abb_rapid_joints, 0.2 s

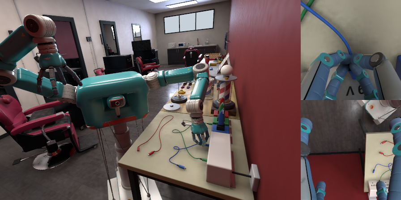R joints 124 63 -70 91 129 -115 -24, 365 -205 439, 0 0 -100, 0 100 0, 126, tips 0 -73 123, 72 0 123, 0 72 123, -72 0 123. L joints 81 80 -93 112 79 -66 41, 454 390 36, 17 12 -98, -97 22 -14, 6, tips 0 7 122, 8 0 121, 0 -13 123, -6 0 120. Torso joints 399. Base. Camera 1017 -28 574, -90 25 -37, 30 95 -9
T_ROB_R: MoveAbsJ [124.5,63.3,-69.6,91.4,129.4,-115.0,-23.6], vmax, fine, tool0;
T_ROB_R: g_MoveTo 126.1;
T_ROB_R: Set_thumb [0.0,-72.5,123.2];
T_ROB_R: Set_index [72.4,0.0,123.3];
T_ROB_R: Set_middle [0.0,72.4,123.3];
T_ROB_R: Set_ring [-72.4,0.0,123.3];
T_ROB_L: MoveAbsJ [81.0,80.4,-92.9,112.2,78.9,-66.0,40.6], vmax, fine, tool0;
T_ROB_L: g_MoveTo 6.4;
T_ROB_L: Set_thumb [0.0,7.2,121.5];
T_ROB_L: Set_index [7.5,0.0,121.1];
T_ROB_L: Set_middle [0.0,-12.6,122.6];
T_ROB_L: Set_ring [-6.3,0.0,119.9];
Set_torso [399.4];
Set_base [0.0,0.0,0.0];

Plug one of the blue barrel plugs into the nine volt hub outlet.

T_ROB_L: MoveAbsJ [80.9,80.3,-92.9,112.4,78.8,-66.1,40.9], vmax, fine, tool0;
T_ROB_L: g_MoveTo 0.0;
T_ROB_L: Set_thumb [0.0,5.3,119.6];
T_ROB_L: Set_index [2.6,0.0,118.1];
T_ROB_L: Set_middle [0.0,-3.7,117.7];
T_ROB_L: Set_ring [-3.5,0.0,118.0];
Set_base [0.1,0.0,0.0];
